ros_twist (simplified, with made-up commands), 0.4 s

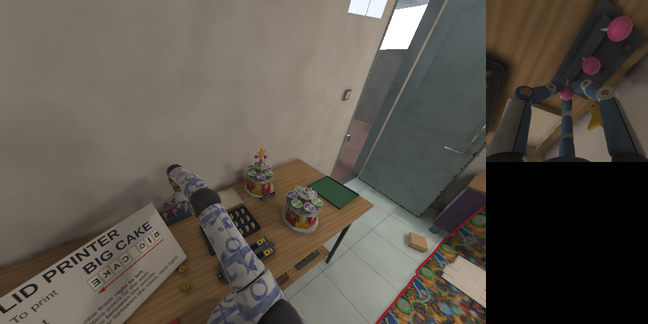R 711 80 66, 5 1 -100, 100 3 5, 19, tips 0 -17 146, 14 8 147, -16 9 146. Base. Camera 17 107 769, 72 -42 -55, -50 -87 0

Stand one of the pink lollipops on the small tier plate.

twist: {linear: {x: -0.001, y: -0.008, z: 0.036}, angular: {x: 0.00, y: 0.00, z: 0.00}}
gripper: {position: 0.004}
thumb: {thumb_x: 0.000, thumb_y: -0.006, thumb_z: 0.002}
index: {index_x: 0.005, index_y: 0.003, index_z: 0.001}
middle: {middle_x: 0.000, middle_y: 0.000, middle_z: 0.000}
cmd_vel: {linear: {x: 0.000, y: 0.000}, angular: {z: 0.000}}
